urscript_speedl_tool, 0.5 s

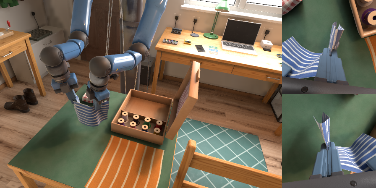R -261 552 631, 20 98 6, 93 -21 30, 2. L -151 552 599, -14 98 15, 63 20 -75, 2. Base. Camera 1465, 5 62 79, 100 -8 0

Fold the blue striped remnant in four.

speedl(in_tool([0.001, 0.051, 0.011, -0.16, -0.11, 0.43]), a=5) # right
rq_move(247) # right
speedl(in_tool([0.027, -0.011, 0.004, 0.18, -0.11, -0.44]), a=5) # left
rq_move(247) # left
set_base([0.000, 0.000, 0.000])
